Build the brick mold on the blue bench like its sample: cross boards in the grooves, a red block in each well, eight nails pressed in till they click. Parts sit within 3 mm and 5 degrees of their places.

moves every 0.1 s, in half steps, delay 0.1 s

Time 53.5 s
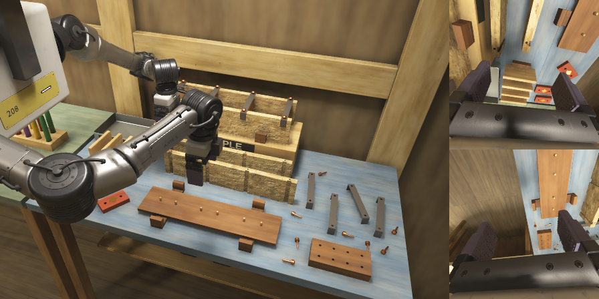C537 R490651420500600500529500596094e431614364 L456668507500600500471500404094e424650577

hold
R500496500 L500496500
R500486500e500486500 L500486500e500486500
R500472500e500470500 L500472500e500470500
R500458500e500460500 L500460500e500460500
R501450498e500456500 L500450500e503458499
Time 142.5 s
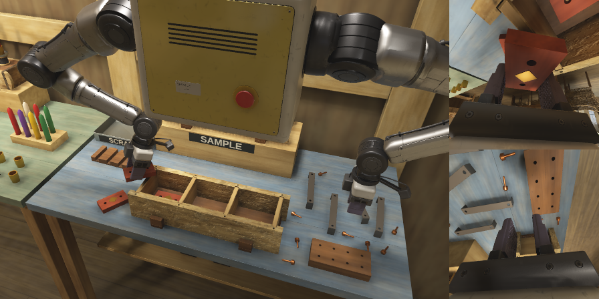C537 R595682420500600501471501404027e652583394 L434692464467594488535500407051e376607480

L609496471500538500500
L609496471498538499500e600584521
L609496471498540499500
L610496473500538500500
L609496471500538500500
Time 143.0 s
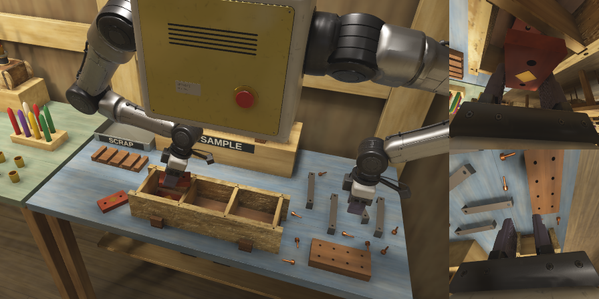C537 R595682420500600501471501404027e652584394 L464691456466594500499500400051e401631485

L604500472500536500500
L595510476500532500500
L566536484498522499500
L536562491498514499500e545514495
L511576497e523508493
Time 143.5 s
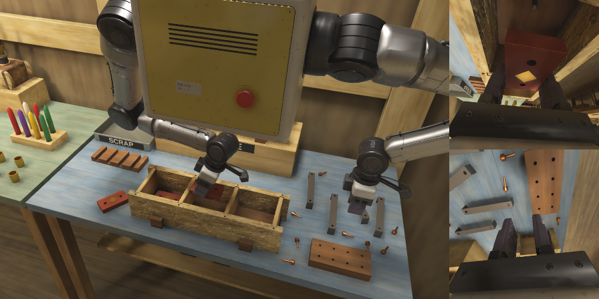C537 R595681419500600501471501404027e652584394 L488696450467594509472499404051e430644484

L503576499
L500558500
L498534499501500498500
L500514500
hold
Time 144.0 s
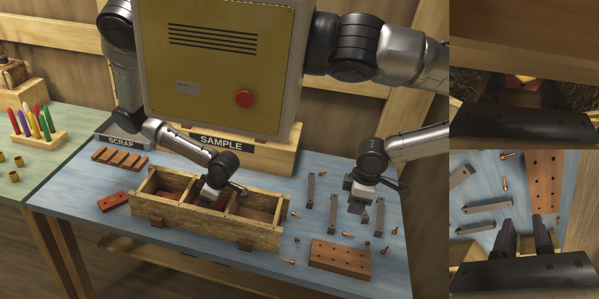C537 R595682420500600501471501404027e652583394 L488711450467594510470500405051e433646482

L500500500
L500500500
hold
L500504500
L500510500
L500514500
L500516500
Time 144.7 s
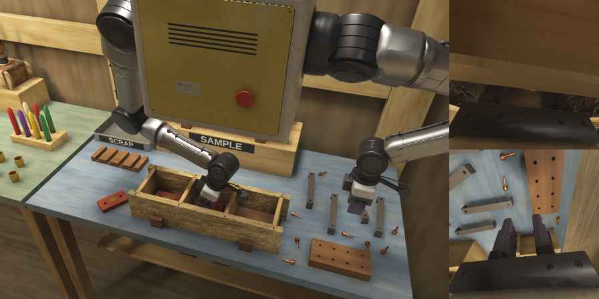C537 R595682420500600501471501404027e652583394 L488713450467594510470500404051e434646481

L500514500
L500514500
L500514500
L500512500
hold
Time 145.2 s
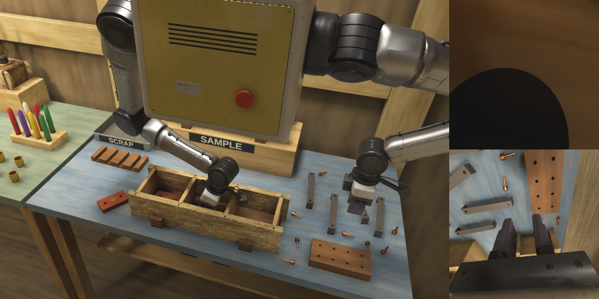C537 R595682420500600501471501404027e652583394 L488717450467594510470500404051e434647480

hold
L500502500500500500510
hold
hold
hold
hold
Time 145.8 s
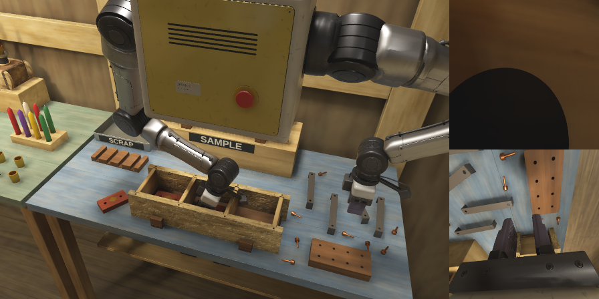C537 R595682420500600501471501404027e652584394 L488717450467594510470500404061e434647480

L500500500
L500498500
L500484500
L500464500
L496434502
L486410503500496500500
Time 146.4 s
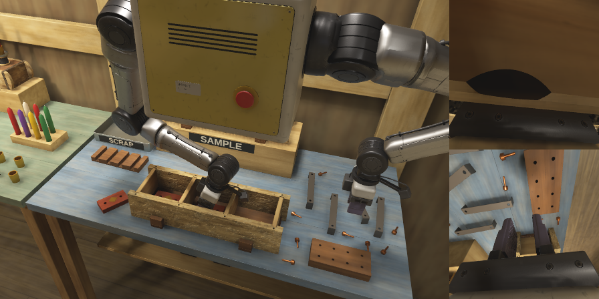C537 R595682420500600501471501404027e652583394 L488712450467594510470500404061e434647481

L462406505500486500500e454478521
L435416507499478502500
L408440512501470503500
L392466512501464503505
L383486511500462500500
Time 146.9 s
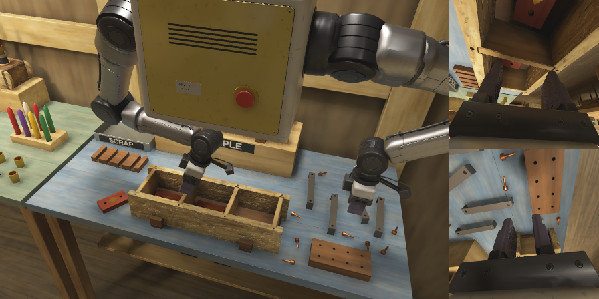C537 R595682420500600501471501404027e652583394 L473691452466594504489500401061e418640485

L382498513500462500500
L383502515500462500500
L386500515500462500500e396408486
L386500515500462500500e406402485
L387502516500462500500e415398481
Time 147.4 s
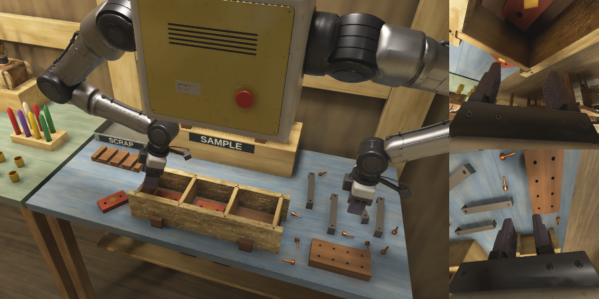C537 R595682420500600501471501404027e652583394 L441690456467594492524500403066e386620480

L388508514500462500500e429402478
L391516513500462500500e444410480
L400540514500466500500
L416562512500472500500
L445576506500482500500
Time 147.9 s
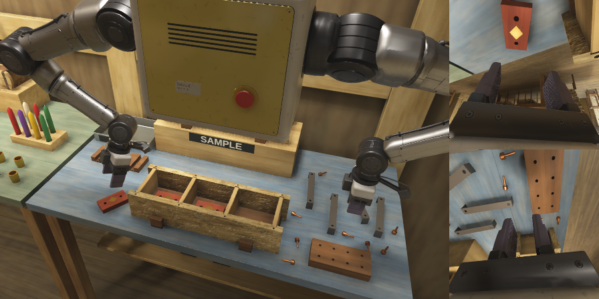C537 R594682420500600501471501404027e652583394 L412697460471594481555500417066e369596475

L473574502500490500500
L491556499
L497534501
L500516500
hold
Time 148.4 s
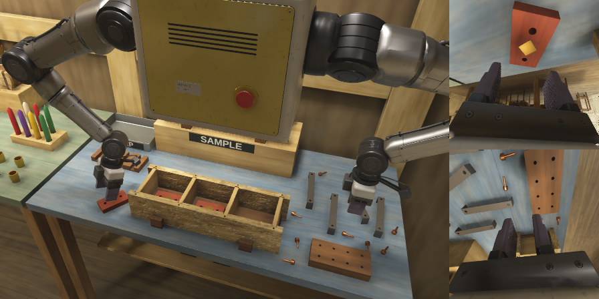C537 R595682420500600501471501404027e652583394 L406712460473594479561500421066e371602474

hold
hold
L499512502
L499526502
L500540500
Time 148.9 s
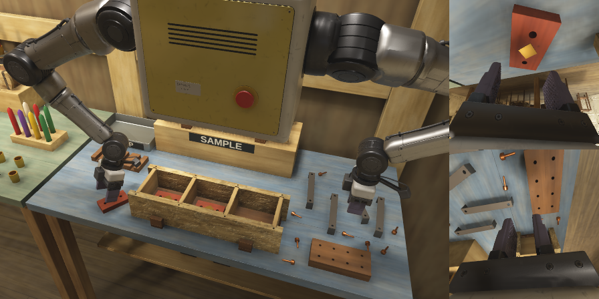C537 R594682420500600501471501404027e652583394 L406714460473594479561500421066e371603474

L501546498
L502538501
L502524501502500501460
L500512500502500501460
L500504500500500500460
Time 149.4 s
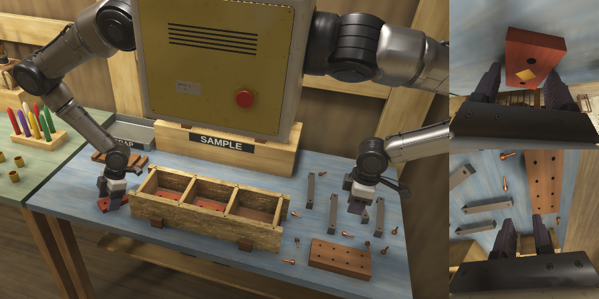C537 R595682420500600501471501404027e652583394 L407723460472594480561501421066e375610474

hold
hold
L500500500500500500460
L498500499500500500490
L498500499500500500490
L500496500500500500490
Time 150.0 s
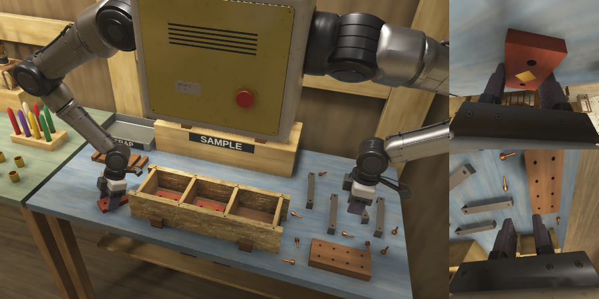C537 R595682420500600501471501404027e652583394 L407723460473594479561500421051e376611474

L500482500
L500462500
L499432502
L499404502
L500390500
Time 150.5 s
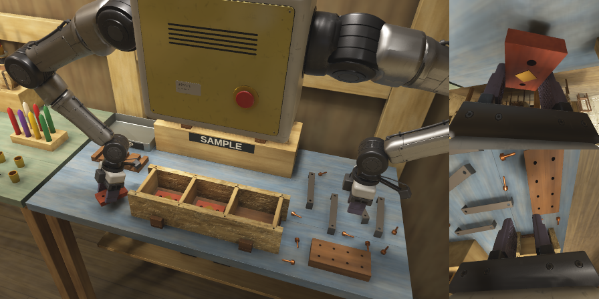C537 R595682419500600501471501404027e652583394 L407712460473594480561500421051e372605474

L504392498500498500500
L522412495500488500500
L548436490500476500500
L583468483498460499500e513524513
L606492476498446499500e529558518
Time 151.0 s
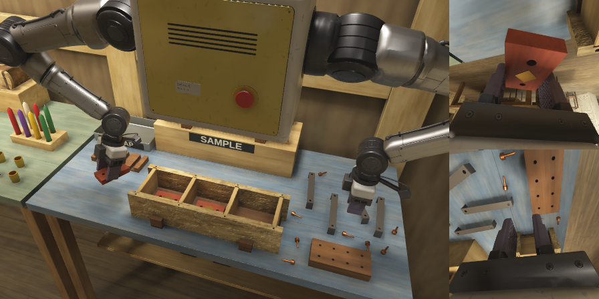C537 R594682420500600501471501404027e652583394 L414689459475594477571501429051e365589473

L618502476500442500500
L621502475500440500500
L621502475500440500500
L621502475500440500500
L621502475501440498500
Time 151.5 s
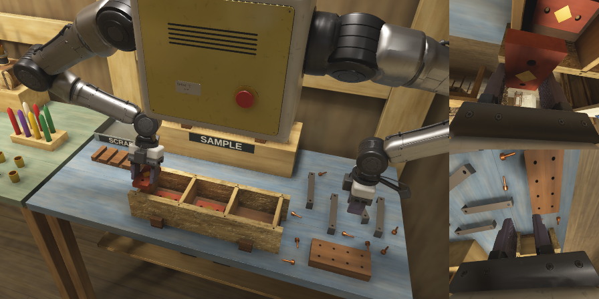C537 R594682420500600501471501404027e652584394 L446689452491594467597501477051e375608476

L621502475501440498500
L620502477500440500500e564580480
L621502478500440500500e568580473
L620502480501440498500e571578461
L618502479501438498500e575574450
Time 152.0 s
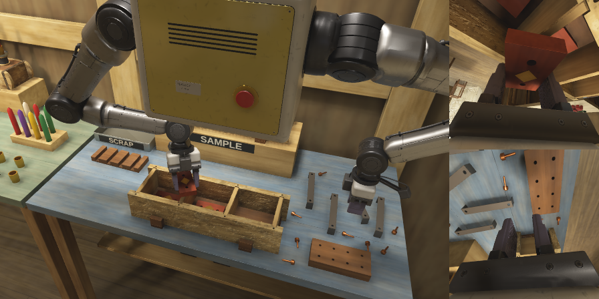C537 R595682420500600501471501404027e652584394 L479689446510594468595501532051e392631471

L618502479500440500500
L618502479500440500500
L618502479501440498500
L617502480501440498500e595550425
L615504481500442500500e600540409
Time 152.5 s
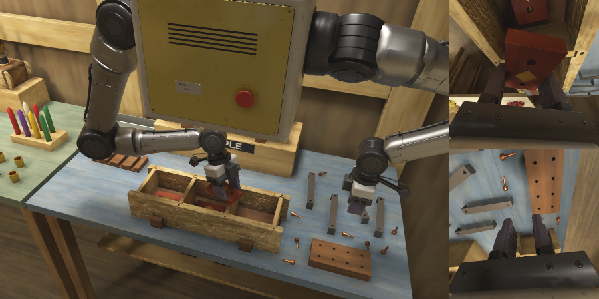C537 R595682419500600501471501404027e652584394 L511690440527594478562500578051e414649454

L608510484500446500500e598526377
L577536486502460501500e571510387
L540562492503476499500e542500420
L514580499e520496449
L502580501
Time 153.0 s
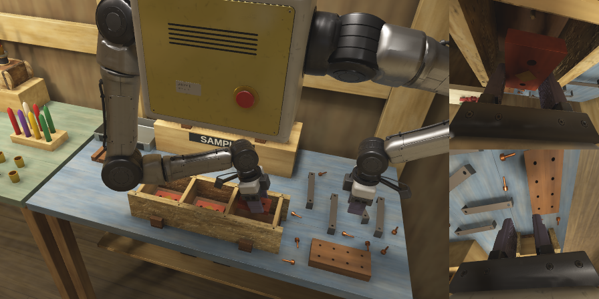C537 R595682420500600501471501404027e652584394 L532700437532594490529500596051e436655428

L497562501
L496538502500500500500
L497518501
hold
hold
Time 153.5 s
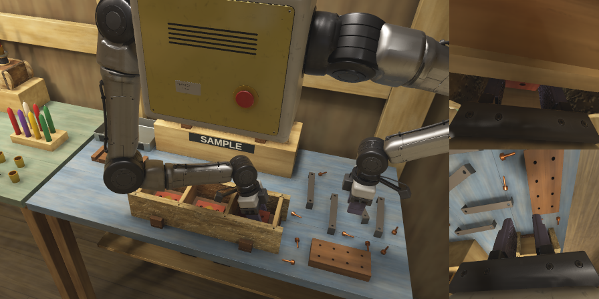C537 R595682419500600501471501404027e652583394 L532712437533594490529500596051e438655425

hold
L498506499
L498510499
L498512499
L500514500
L500516500
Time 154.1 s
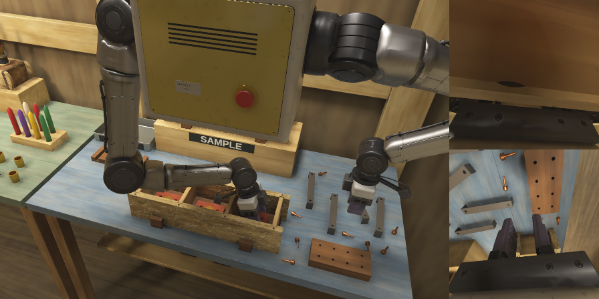C537 R595682420500600501471501404027e652583394 L532714437533594490529500596051e438655425

L499514502
L499512502
L500512500
hold
hold
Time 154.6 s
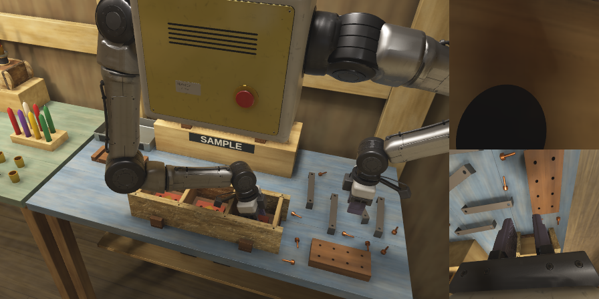C537 R594682420500600501471501404027e652583394 L532717437533594490529500596051e439655426

R501506505499510497509 L500504500500500500510
R500514512499522495500 L500500500
R501524522495538490500 L500488500e494502506
R501534529491554488500 L500466500
R500540535489564487500 L499436502
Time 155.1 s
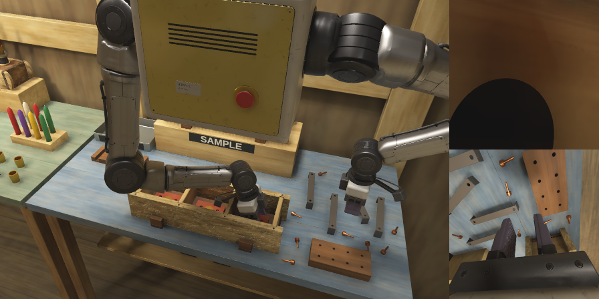C537 R595686423506600497451500413035e652588398 L532715437533594490529500596054e438655426

R498540534488566486500 L495414501502504501500
R498540534487566487500 L470420507501514503500e472496516
R499542537486568489500 L443436517501524505500e450496540
R496542537484568492500 L414458530504536509500e432492557
R495540535483568494500 L396472533504546509500e418486569
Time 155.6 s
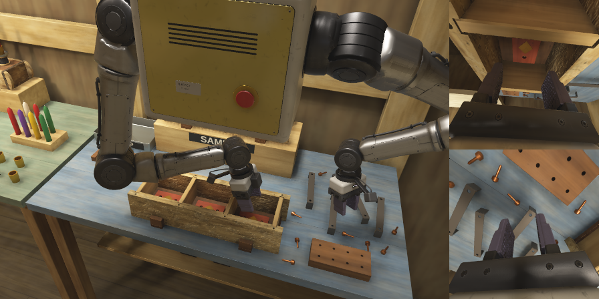C537 R595697433510597479409500458036e648600411 L523696439529595487541500591061e431654428

R495540535482566496500 L388480535505550510500e410476574
R494540534482564498500 L387482536506550509500e410468574
R495534532485558502500 L388480537506550509500e410458571
R496528526487550502500 L387480536506550509500e410448567
R497520520492534502500 L388480537509550508500e410438562
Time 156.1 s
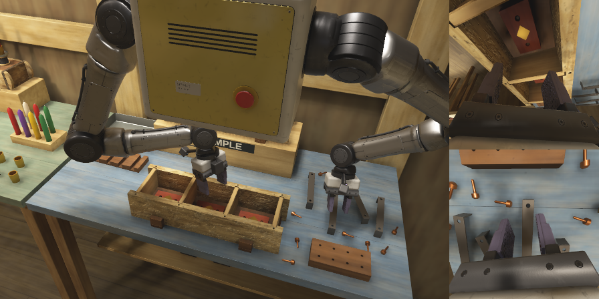C537 R593707441493592462401500517036e642609419 L493690449514598483578500563061e408647447

R495514511495520501500 L388480537510548506500e412430559
R500506504497510501500 L391480537509548505500
L390480538510550503500
L391480537510548503500
L391480537511548502500
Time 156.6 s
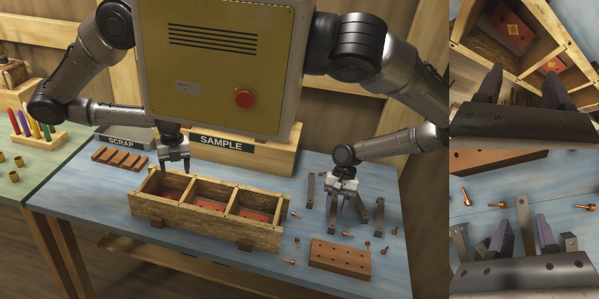C537 R593709443487591460405500530036e641611420 L463684459503599489598500521061e384627462

L392480539511548502500
L394480539511548502500
L407484533510542499500
R500500500 L423490526508536498500
L449502518505524499500
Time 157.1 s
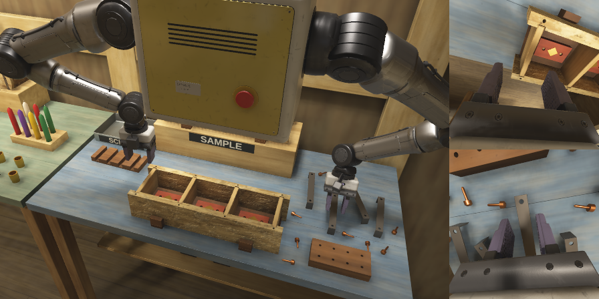C537 R593710443487591460405500530036e641611420 L435680469500600498598500479061e366595469

L472512511503512499500
L489510503500504500500
hold
hold
hold
R500512500
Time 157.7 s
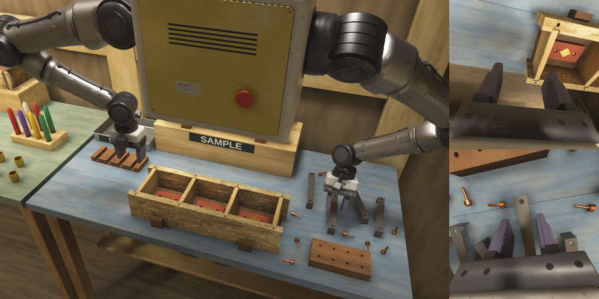C537 R593710443487591460405500530036e641611421 L430681471500600500596500470061e363587469

R502526501
R502540501500498500500
R502546501
R500540500
R500526500500500500464
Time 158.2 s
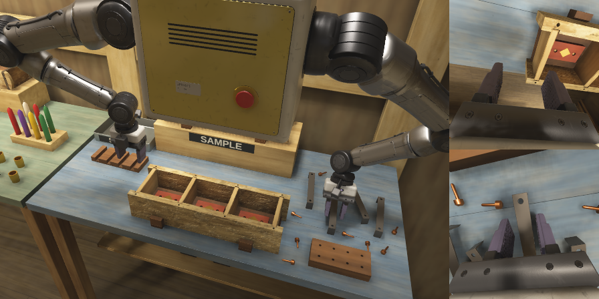C537 R593717444488591459404500529036e638616422 L430681470500600500596500471061e363587469

R502512501e495502509
hold
hold
L500502500
hold
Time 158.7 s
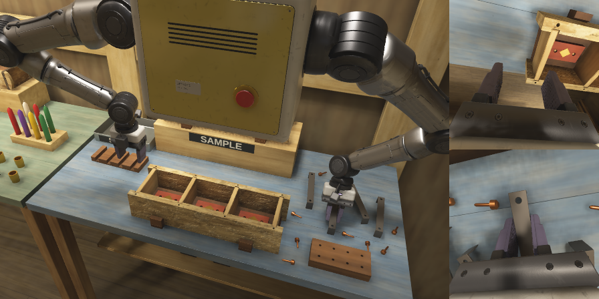C537 R593721444488591460404500529022e636617424 L430681471500600500596500471061e363587469

R500496500
R500482500
R500462500
R496430500
R484404500
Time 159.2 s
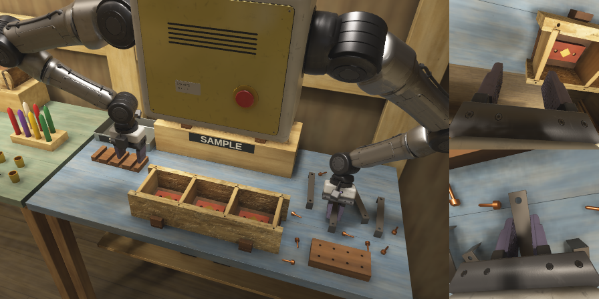C537 R593717444488591460404500529022e638615423 L430681471500600500596500471061e363587469

R460400497
R431412493
R403440490e490510524
R389464491e473534540
R382482489e459552545
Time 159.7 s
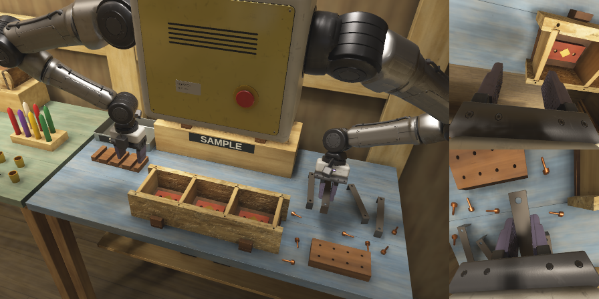C537 R579694442488591460404500529022e642609422 L430681470500600500596500471061e363587469

R380492485e447560545
R379494487
R380494490
R381494488
R382496486
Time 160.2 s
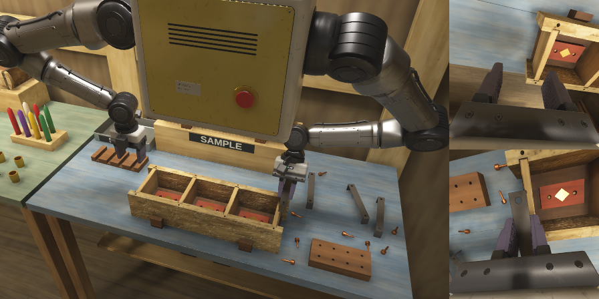C537 R547691439488591459404500529022e627625434 L430681471500600500596500471061e363587469

R381496488e408556540
R384496490e403550537
R396498490e409542526
R412504491e420534517
R442510495
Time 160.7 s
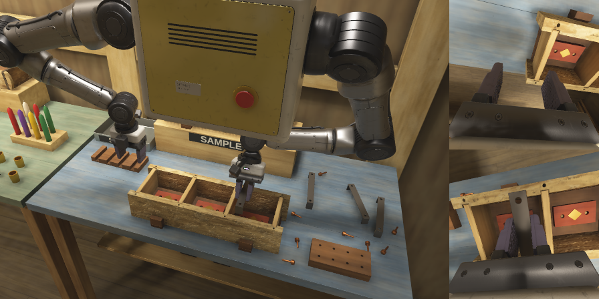C537 R516690436488591459404500529022e602639443 L430681471500600500596500471061e363587469

R467510496
R487506499
hold
R502500501
hold
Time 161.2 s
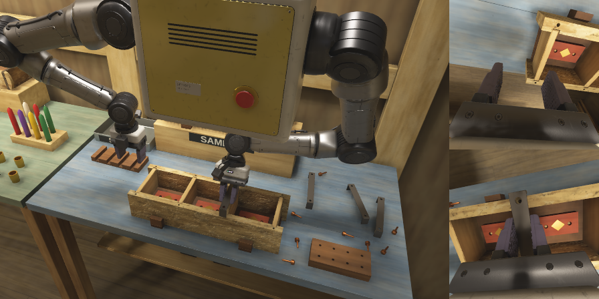C537 R507692435488591459404500529022e593643444 L430681471500600500596500471061e363587469

hold
R503506499
R506510501
R504514500
R502514501
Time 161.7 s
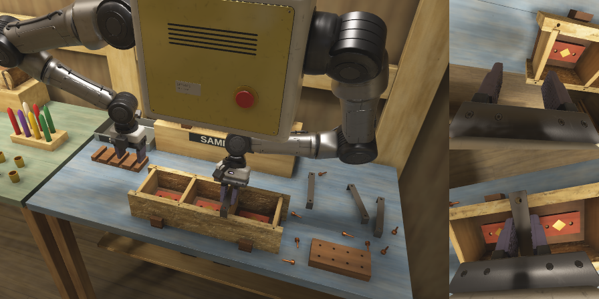C537 R508693435488591459404500529022e594643444 L430681471500600500596500471061e363587469

R500522500
R500528500
R500530500
R500526500
R500514500
